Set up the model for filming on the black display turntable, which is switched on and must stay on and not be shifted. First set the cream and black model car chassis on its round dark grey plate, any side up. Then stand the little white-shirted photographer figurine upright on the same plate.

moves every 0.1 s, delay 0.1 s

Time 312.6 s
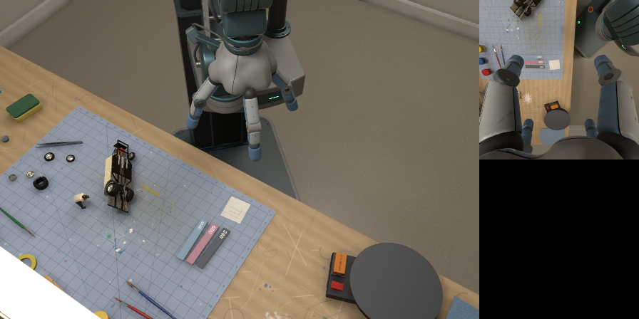C555 R500655385500600500598500522160t500407658i593500658m500593658r407500658e490616451

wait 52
R494504499t500503500i497500500m500497500r503500500
R487510498t500512500i488500500m500488500r512500500
R477517498500502500500
R470522498500505500500t500511500i489500500m500489500r511500500
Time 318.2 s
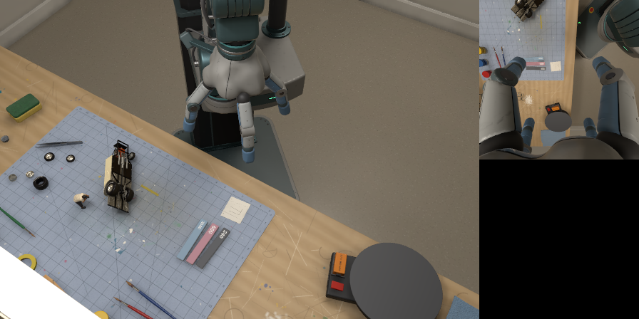C555 R495659384500600500598500521149t500417658i584500658m500584658r416500658e488616452

R461529499500512500500t500511499i490500499m500490499r510500499
R454534501500519500500t500511500i489500500m500489500r511500500
R451537504500522500500t500500499i499500500m500499500r501500500
R451537507499523501500t500507501i489500501m500489501r511500501
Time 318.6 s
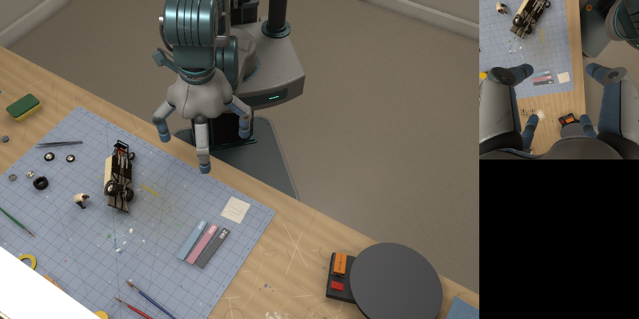C555 R479671384500600501600500501127t500428657i574500658m500574658r426500658e485616455

R454536509498522502500t500503500i496500500m500496500r504500500
R459533510497521505500i497500499m500497499r503500499
R465531511495520511500t500502500i498500500m500498500r502500500
R468529512493520517500t500511500i485500500m500485500r515500500
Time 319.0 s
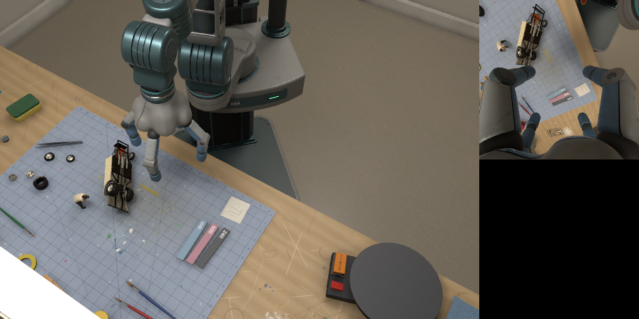C555 R459688388493600497594505466120t500431658i570500658m500570658r430500658e482617459

R470529513493520520500t500499500i499500500m500499500r501500500
R471530513494519522500i502500499m500502499r498500499
R472531513496516522500
R474530512497513521500t500498500
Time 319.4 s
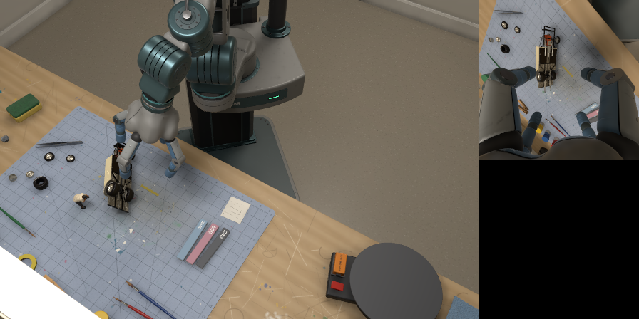C555 R445701394464593494577526441118t500431658i567500657m500567657r432500657e485617461

R478528511498508516500i502500500m500502500r498500500
R482525508499503511500e504498486
R486520506499500506500e515498484
R490516504e522498484
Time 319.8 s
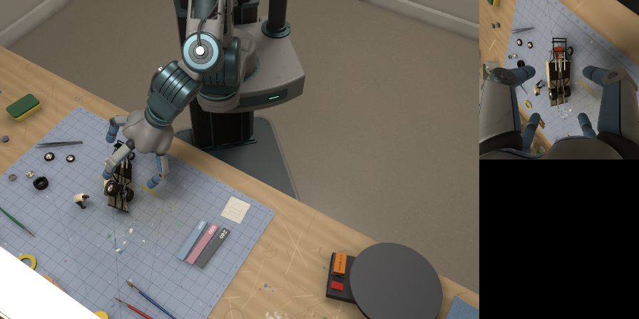C555 R436712397449586496567536435120t500431658i569500657m500569657r431500657e488616454

R496508502e516499489
R499502500e506501496
hold
hold
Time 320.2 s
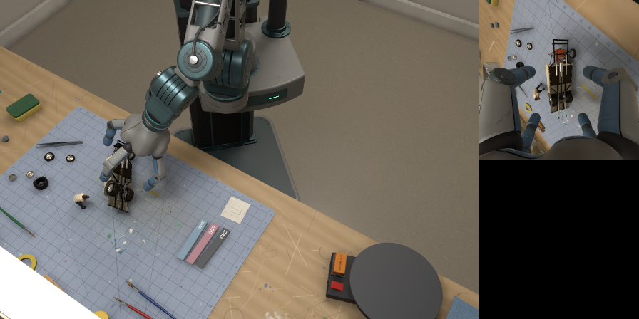C555 R435714398449586495567536435120t500431658i569500657m500570657r430500657e492616452

hold
hold
hold
hold
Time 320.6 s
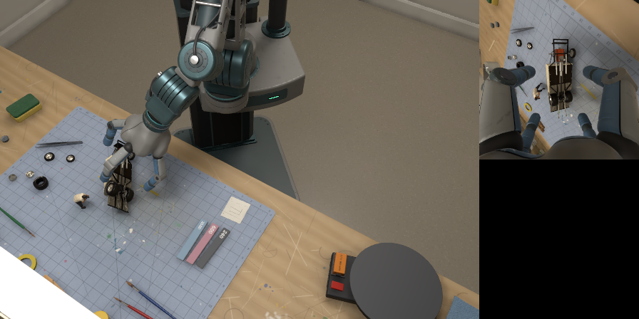C555 R435714398449586495567536435120t500431658i569500657m500570657r430500657e492616452

hold
hold
hold
hold
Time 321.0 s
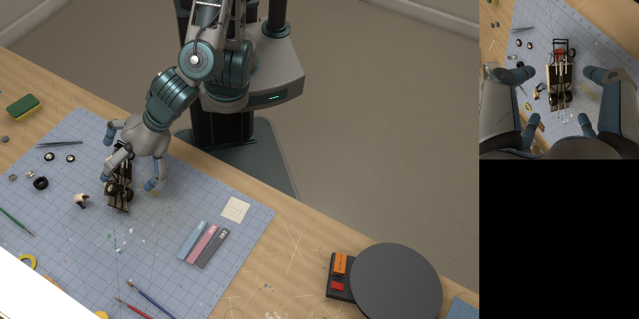C555 R435714398449586495567537435120t500431658i569500657m500570657r430500657e492616452

hold
hold
hold
hold
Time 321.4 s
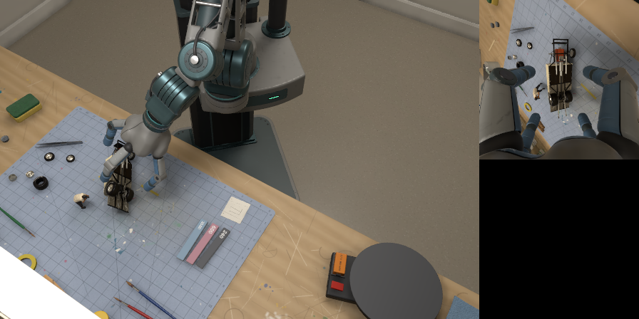C555 R435714398449586495567537435120t500431658i569500657m500570657r430500657e492616452

hold
hold
hold
hold
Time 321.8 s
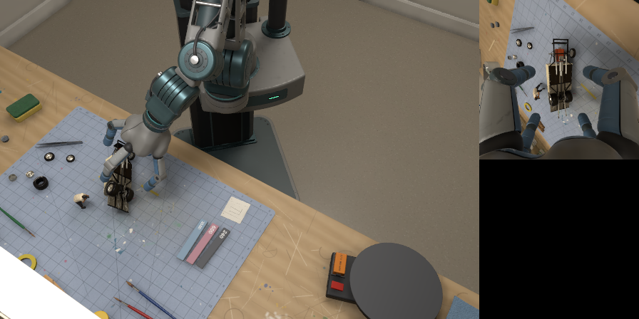C555 R435714398449586495567537435120t500431658i569500657m500570657r430500657e492616452

hold
hold
hold
hold
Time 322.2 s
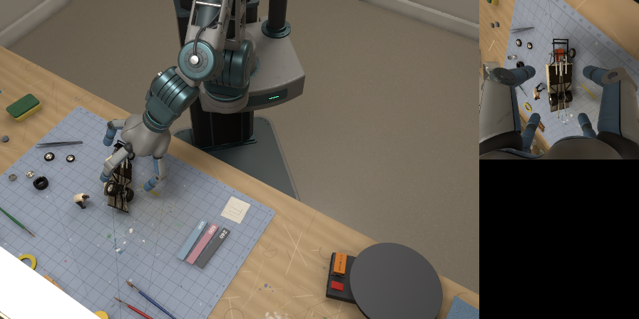C555 R435714398449586495567537435120t500431658i569500657m500570657r430500657e492616452

hold
hold
hold
hold
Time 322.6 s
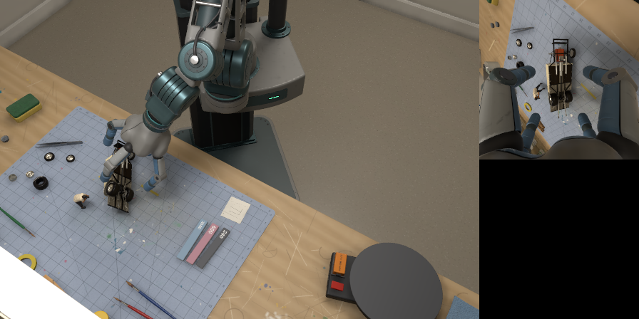C555 R435714398449586495567537435120t500431658i569500657m500570657r430500657e492616452

hold
hold
hold
hold
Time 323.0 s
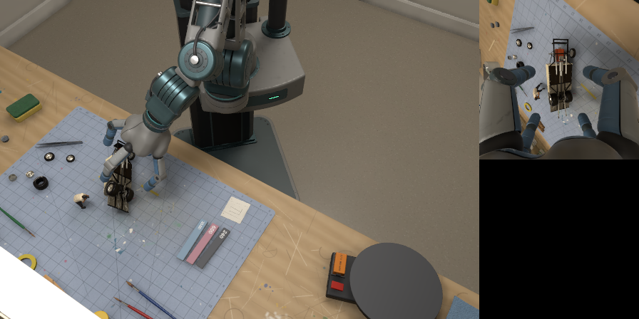C555 R435714398449586495567537435120t500431658i569500657m500570657r430500657e492616452

hold
hold
hold
hold
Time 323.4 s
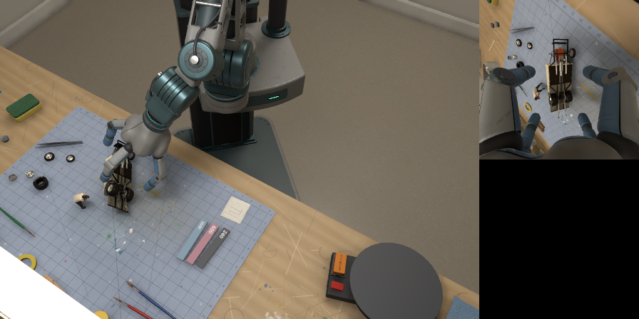C555 R435714398449586495567537435120t500431658i569500657m500570657r430500657e492616452

hold
hold
hold
hold
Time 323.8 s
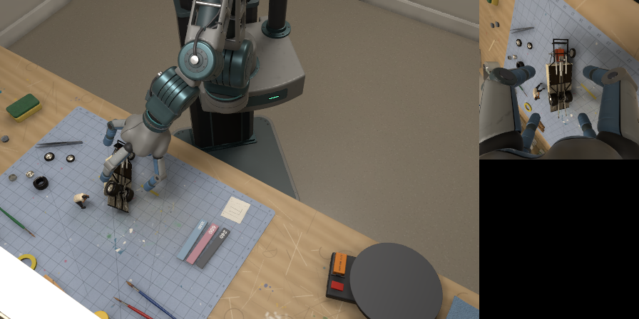C555 R435714398449586495567537435120t500431658i569500657m500570657r430500657e492616452

hold
hold
hold
hold
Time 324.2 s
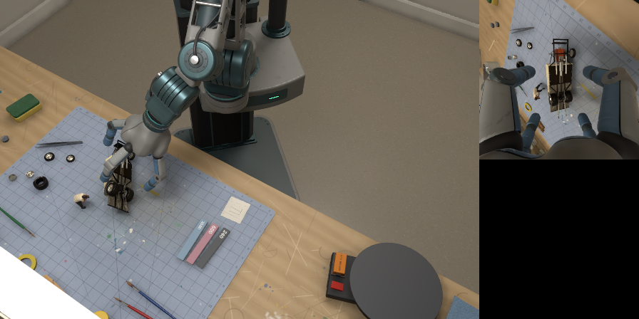C555 R435714398449586495567537435120t500431658i569500657m500570657r430500657e492616452

hold
hold
R499501500
R497505501e502500494
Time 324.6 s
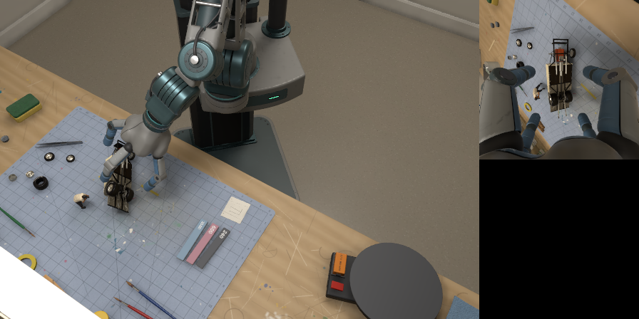C555 R435714398449586495567537435120t500431658i569500657m500570657r430500657e492616452

R494511501e504499488
R490517500e501500481
R487521500500499500500e496501477
R487521500e493501477
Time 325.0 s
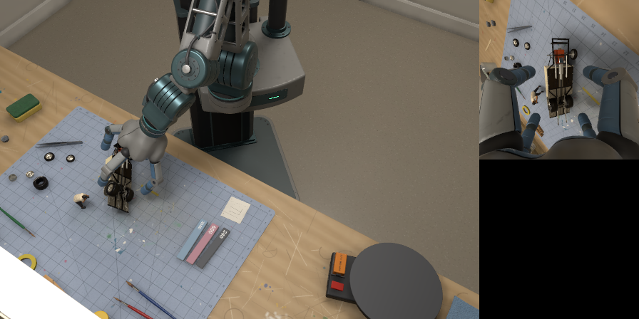C555 R432720398449586495567537436120t500431658i569500657m500570657r430500657e493616446

R489518500e492502480
R492514500e493502484
R494510500e495502489
R497505499
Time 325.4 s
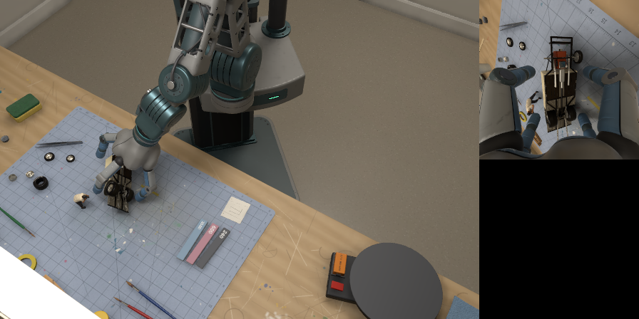C555 R427727398449586495568537436120t500431658i569500657m500570657r430500657e489617438

hold
hold
R499502500t500504500i495500500m500495500r505500500
R499504500t500511500i488500500m500488500r512500500
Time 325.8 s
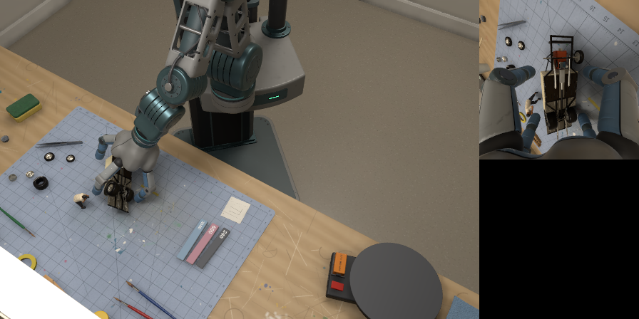C555 R427728398449586495568536436119t500431658i569500657m500569657r431500657e489617436

R499505500t500511500m500488500r512500500
R499505500t500511499i487500500m500487500r512500500e502502494
R499504500t500512499i487500500m500488500r512500500e504502494
R500504500t500499500i488500500m500488500r502500500e503502495
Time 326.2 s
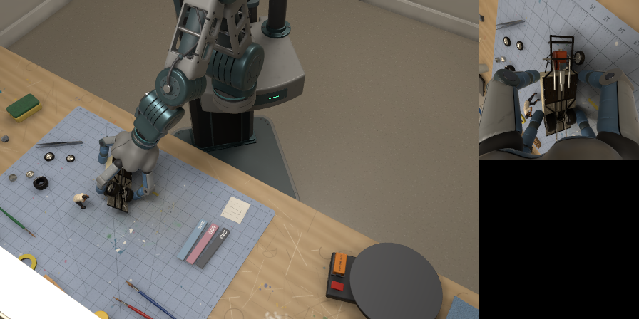C555 R427729398449586495568536436094t500443657i557500657m500556657r442500658e489618435

Rt500502500i496500500m500497500r505500500
Rt500507499i490500499m500494499r513500498
Rt500514498i484500498m500489498r522500497
Rt500515498i481499497m500485497r523499496
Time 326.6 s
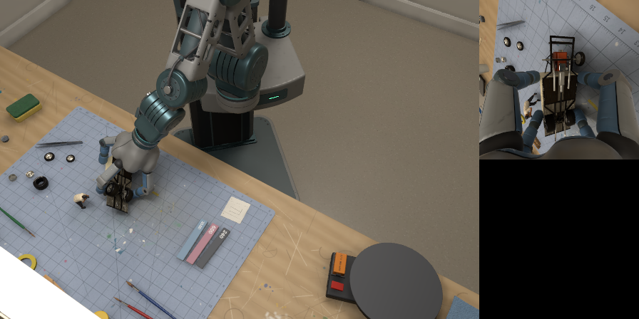C555 R427729398449586495568537436089t500443657i555500657m500552657r443500657e490618434

Ri481499498r522499497
Ri482499498m499487498r522499497
Ri485499498m499489498r517499497
R501499500i485498498m499489498r517498497
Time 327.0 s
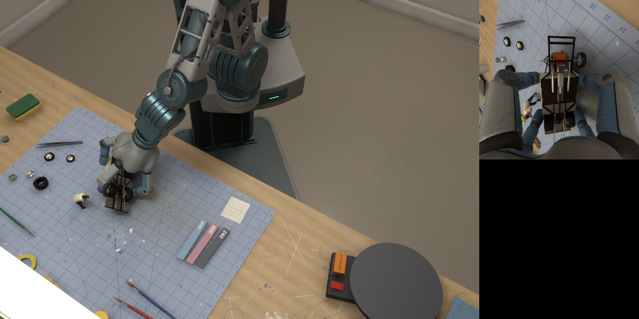C555 R427729398449586495568537436085t500445657i553500657m500549657r446500657e490618434

R501493500i485498497m499489498r517498497
R501484500i484498497m499489498r517498497e513498510
R503476500i484498497m499489498r517498497e520497515
R506475501i484497497m499489498r516497497e520497516
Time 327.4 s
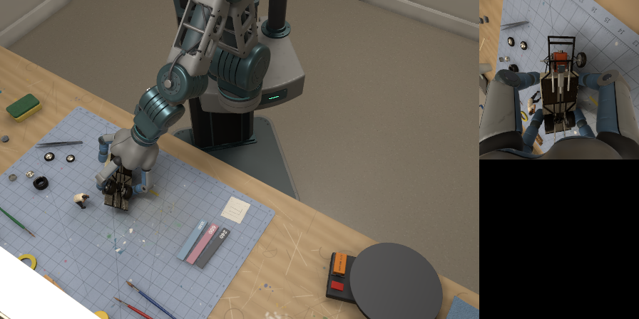C555 R427723398449586495568536436085t500446657i553500657m500549657r447500657e495617438

R506478501i484497497m499489498r516497497e516498514
R504485500i484497497m499489498r516497497
R502493500i484497497m499489498r515497497
Ri484496497m499489498r515496498
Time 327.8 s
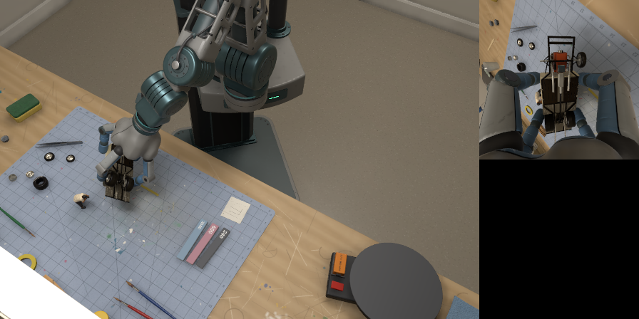C555 R429717398449586495568536436084t500446657i553500657m500549657r448500657e499616443

Ri484496497m499489498r515496498
Ri484496497m499489498r515496498
Ri484496498m499489498r515496498
Ri484496498m499489498r515496498
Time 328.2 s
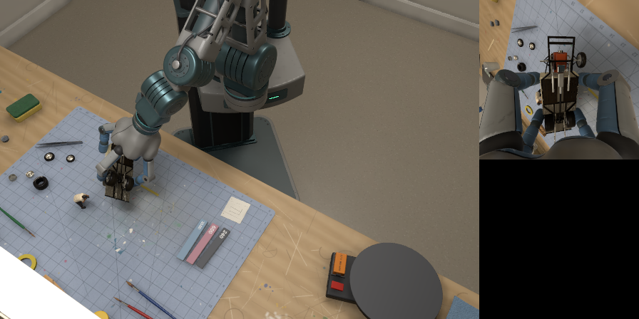C555 R429717398449586495568536436085t500446657i553500657m500550657r448500657e499616443

Ri484496498m499488498r516496498
Ri484496498m499488498r516496498
Ri485496498m499488498r516496498
Ri485496498m499488498r516496497
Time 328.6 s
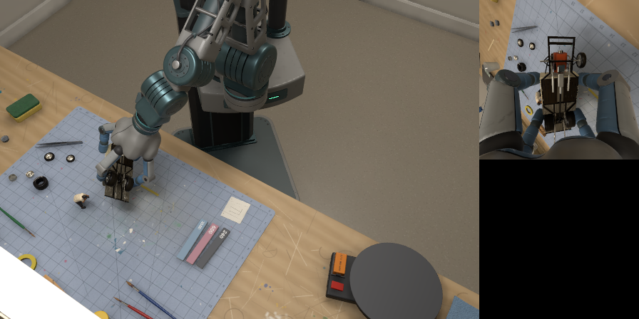C555 R429717398449586495568536436086t500446657i553500657m500551657r447500657e499616443

Ri485495498m499488498r516495497
Ri485495498m499488498r516495497
Ri485495498m499488498r516495497
Ri485495497m499488498r516495497
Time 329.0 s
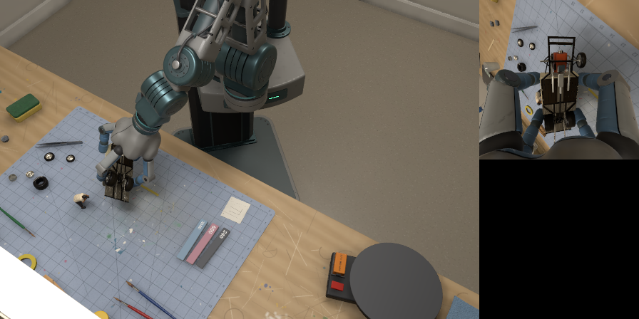C555 R429717398449586495568536436086t500446657i553500657m500551657r447500657e499616443

Ri485495497m499489498r516495497
Ri485495497m499489498r516495497
Ri485495498m499489498r516495497
Ri485495498m499489498r516495497
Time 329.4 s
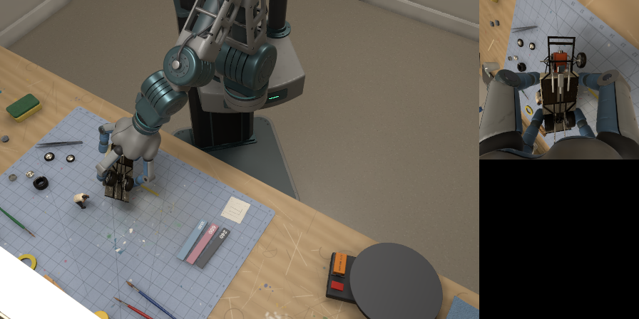C555 R429717398449586495568536436086t500446657i553500657m500551657r447500657e499616443

Ri485495498m499489498r516495497
Ri485495498m499489498r516495497
Ri485495498m499489498r516495497
Ri485495498m499489498r516495497
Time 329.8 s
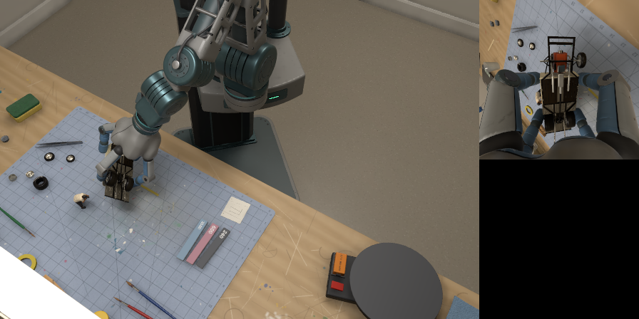C555 R429717398449586495568536436086t500446657i553500657m500551657r447500657e499616443

Ri485494498m499489498r516494497
Ri485494497m499490498r516494497
Rt500513498i485494497m499490498r516494497
Ri485494497m499490498r516494497
